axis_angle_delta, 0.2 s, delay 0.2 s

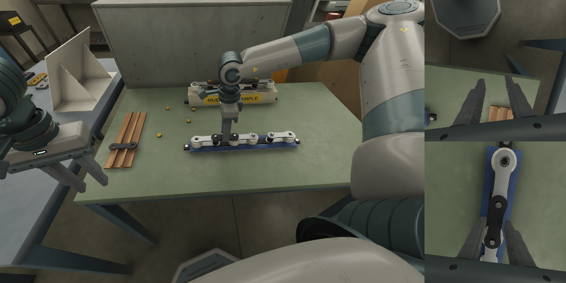R 522 -234 69, 0 0 -100, 96 -29 0, 35. L 406 177 166, 0 0 -100, 0 100 0, 38. Camera 129 -28 533, 61 -24 -75, -36 -93 0

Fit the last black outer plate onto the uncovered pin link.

right position: 2.7 8.3 3.0; gripper: 3.8
left position: 0.0 0.0 0.0
